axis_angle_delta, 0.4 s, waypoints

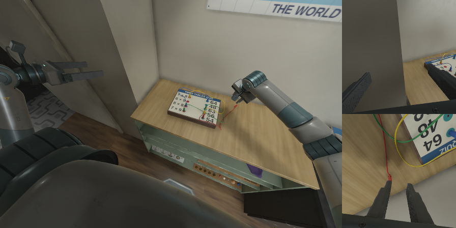R 779 -148 926, 48 -5 -87, 55 80 26, 34. L 418 562 1173, 91 -22 -36, -22 -97 4, 128. Base. Camera 122 32 1470, 55 24 -80, 40 -92 0

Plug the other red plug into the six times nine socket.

right position: 5.4 -3.3 -7.3; rotation: -0.91 -0.13 0.39 20.8
left position: 0.0 0.0 0.0; rotation: 0.79 -0.20 -0.58 0.1
base: 0.0 0.0 0.0
